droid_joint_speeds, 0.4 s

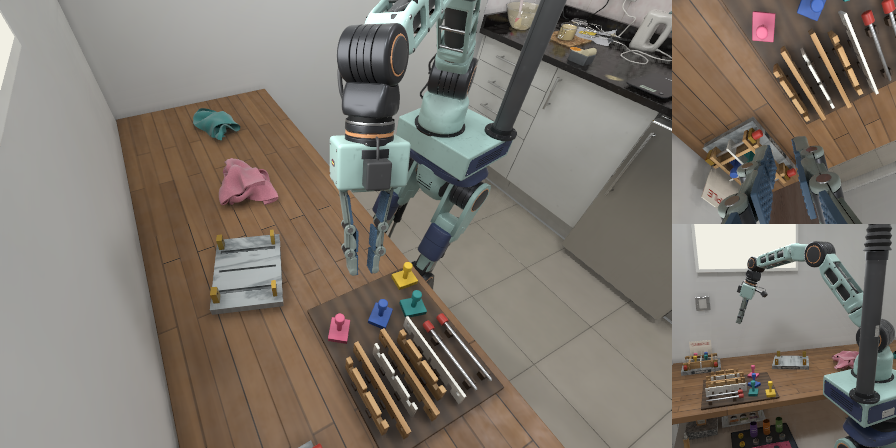R joints -27 35 -4 67 14 61 -45, 616 328 340, 21 29 -93, -89 44 -7, 20. Torso joints 403. Camera 855 566 765, -42 -55 -72, -80 60 2

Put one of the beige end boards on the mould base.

[0.05, 0.48, 0.14, -0.37, 0.04, -0.02, -0.24, 0.86, 0.000]
